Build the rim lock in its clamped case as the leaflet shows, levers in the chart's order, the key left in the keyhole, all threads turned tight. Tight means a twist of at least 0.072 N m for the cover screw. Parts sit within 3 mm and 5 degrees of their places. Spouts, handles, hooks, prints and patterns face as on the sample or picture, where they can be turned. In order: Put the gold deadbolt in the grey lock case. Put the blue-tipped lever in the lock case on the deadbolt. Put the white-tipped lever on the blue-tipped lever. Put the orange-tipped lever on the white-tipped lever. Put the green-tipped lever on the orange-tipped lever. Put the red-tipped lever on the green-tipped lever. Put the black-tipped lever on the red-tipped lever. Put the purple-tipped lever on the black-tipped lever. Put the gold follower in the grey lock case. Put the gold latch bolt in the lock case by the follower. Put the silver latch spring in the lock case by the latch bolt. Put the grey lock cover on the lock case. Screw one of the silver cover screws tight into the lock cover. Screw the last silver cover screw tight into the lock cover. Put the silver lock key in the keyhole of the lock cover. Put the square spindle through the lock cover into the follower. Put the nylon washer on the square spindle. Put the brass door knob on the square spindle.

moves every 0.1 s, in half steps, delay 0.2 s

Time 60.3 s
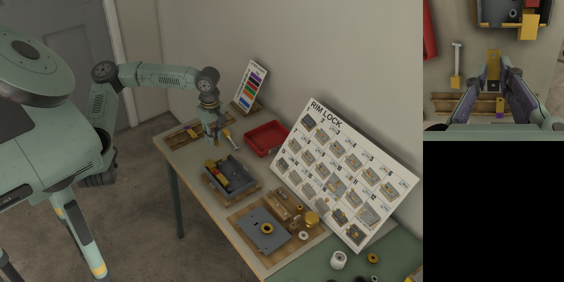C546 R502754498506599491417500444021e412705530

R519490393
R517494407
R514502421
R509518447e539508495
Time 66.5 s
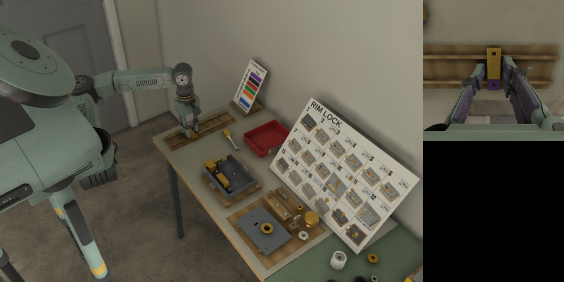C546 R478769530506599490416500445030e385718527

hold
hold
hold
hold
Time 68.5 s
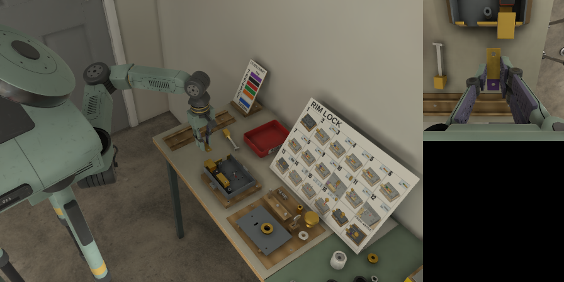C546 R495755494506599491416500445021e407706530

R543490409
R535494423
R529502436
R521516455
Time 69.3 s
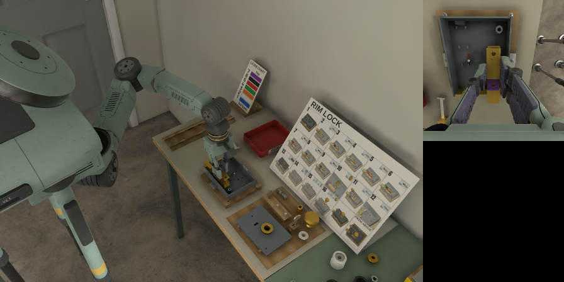C546 R507758467506599491416500445021e431701527

hold
hold
R499500502
R499504502
R499506502
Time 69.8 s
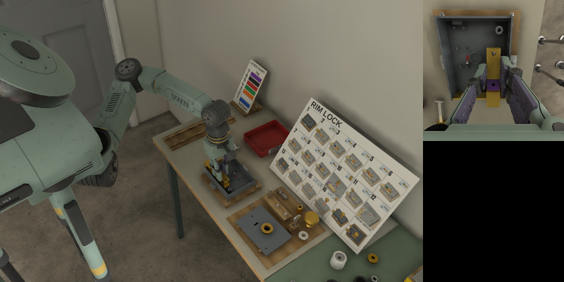C546 R507759467507599491416500445021e431702527

R500508500
R500508500
R500508500
R500508500498500499510
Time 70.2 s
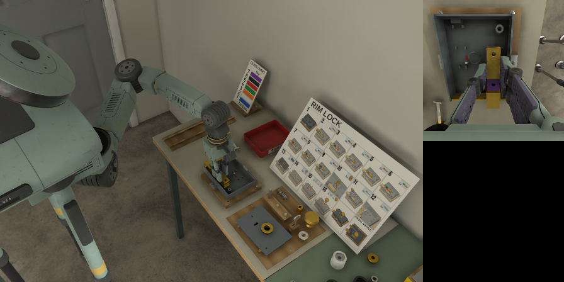C546 R507760467507599491416500445021e431703527

R500504500498498499504
hold
R500500500500500500500
hold
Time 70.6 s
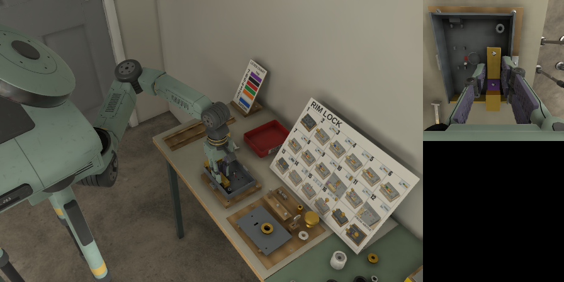C546 R507761467507599490417500444025e430703528

hold
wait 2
R500490500
R503478499
R510464496
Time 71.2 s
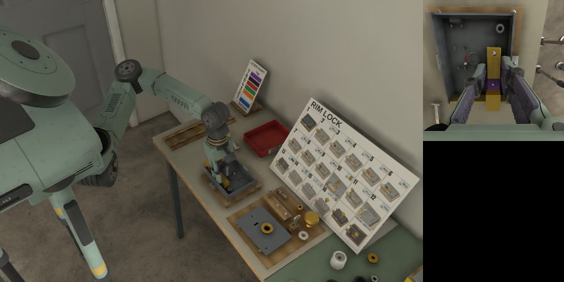C546 R507761467507599490417500445025e430703528

R522454490501498503504
R543464479503492503500
R566480467503490503500
R585496458503488503500
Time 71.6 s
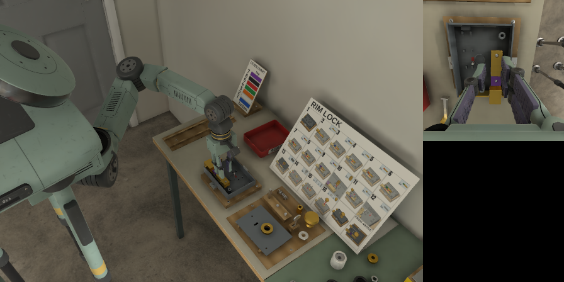C546 R513752465506599491418500442029e437698525

R597500454503486503500
R605502451505484504500
R606502449506484502500
R606502449504484502500
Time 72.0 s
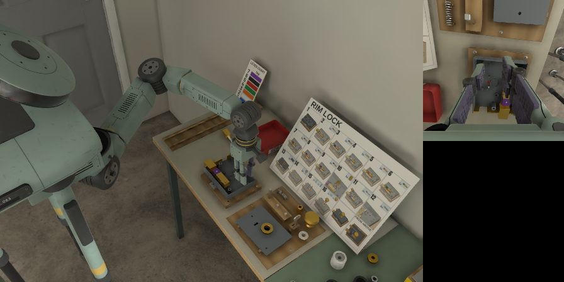C546 R533752455503600494425498434029e460695514

R605502451504484502500
R600502453506484502500
R592504456506486500500
R578510464504488500500
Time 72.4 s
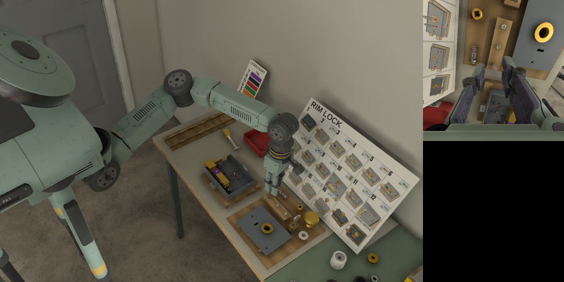C546 R556752444500600498433498426029e480695495

R564518471503490499500
R543530481503494499500
R522538490
R510532498501498498500
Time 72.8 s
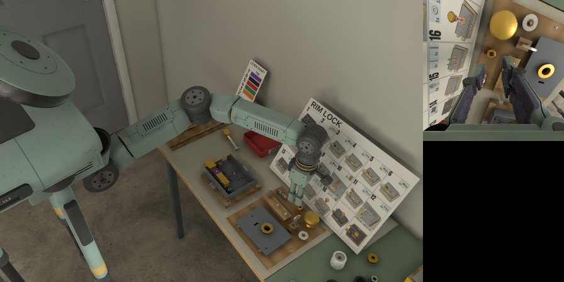C546 R570755438499600500439500421029e491699481

R504518502
R500508500
R500504500
hold
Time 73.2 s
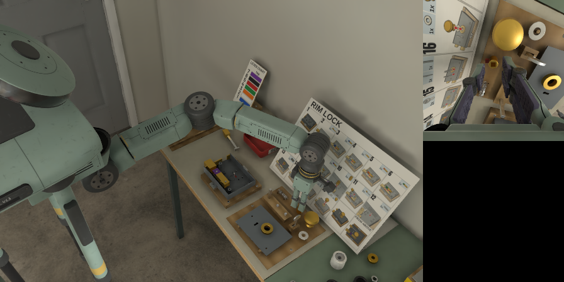C546 R571760437500600500440500420029e492701480

hold
R499506502
R500512500
R500518500
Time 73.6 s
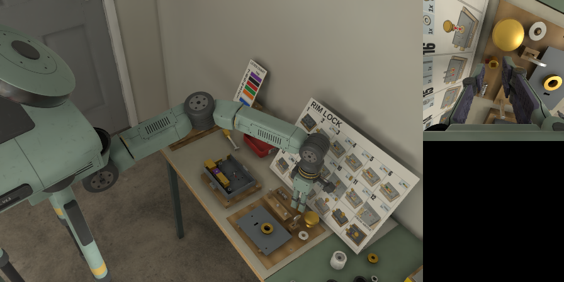C546 R571761437500600500439500420029e492701480

R500522500
R500518500
R500512500
R500506500
